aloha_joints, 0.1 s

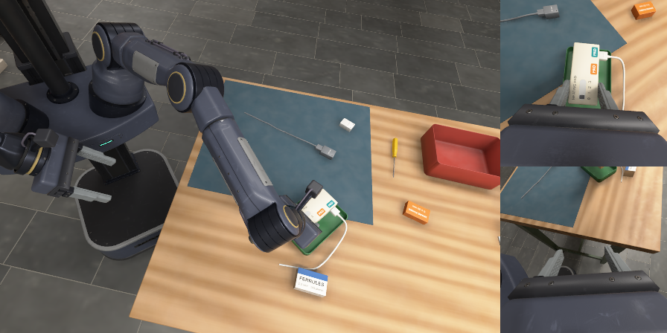R joints -55 27 -35 119 65 30 80, 405 54 150, 24 64 -73, 93 -37 -2, 80. L joints 9 71 10 29 113 -88 104, 659 427 59, -12 61 -79, 98 19 0, 52. Torso joints 518. Camera 800 150 708, -43 30 -85, 48 87 6
[0.160, 1.241, 0.174, 0.499, 1.966, -1.539, 1.823, 0.47, -0.962, 0.475, -0.610, 2.085, 1.126, 0.530, 1.399, 0.72, 0.518]

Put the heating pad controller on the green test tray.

[0.168, 1.262, 0.173, 0.498, 1.962, -1.521, 1.835, 0.38, -0.962, 0.475, -0.610, 2.085, 1.126, 0.530, 1.399, 0.72, 0.518]
